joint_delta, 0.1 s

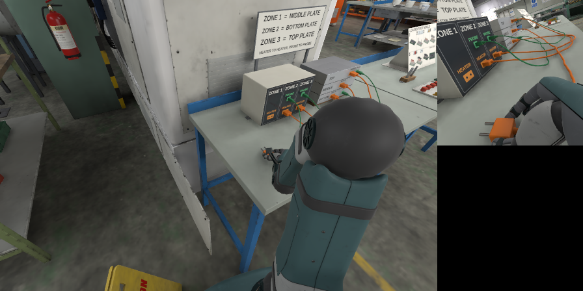R joints 27 12 144 -41 71, 520 -197 17, 83 21 -51, 23 -97 -2, 15, tips 15 27 124, 15 69 125, 7 44 64. Torso joints 476. Base. Head -15 42. Camera 21 151 575, 72 -19 -67, -26 -97 0

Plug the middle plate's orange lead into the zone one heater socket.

R503485475540499485t501512497i502489498m500501499 B500500500 E501499
